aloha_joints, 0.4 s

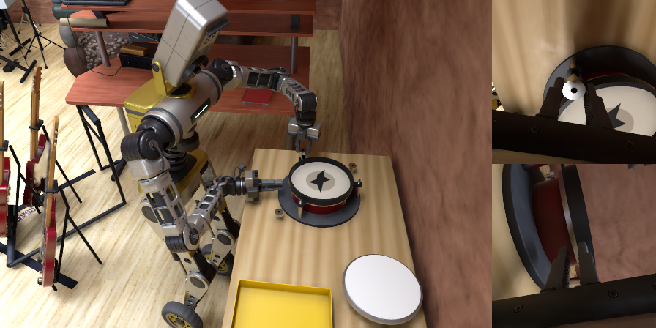R joints 26 16 -99 102 -68 -70 7, 342 92 67, 90 44 0, 0 0 100, 13. L joints 46 55 -47 119 -109 104 144, 376 248 121, 0 0 -100, 100 4 0, 28. Torso joints 448. Base. Camera 691 -867 1060, -34 67 -66, 91 42 -3
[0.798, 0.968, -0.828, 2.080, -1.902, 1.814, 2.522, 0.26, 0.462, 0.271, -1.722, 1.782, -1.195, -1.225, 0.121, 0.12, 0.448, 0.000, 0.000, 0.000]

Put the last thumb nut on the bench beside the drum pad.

[0.821, 0.974, -0.829, 2.087, -1.879, 1.828, 2.541, 0.16, 0.461, 0.271, -1.723, 1.781, -1.196, -1.225, 0.123, 0.12, 0.449, 0.000, 0.000, 0.000]
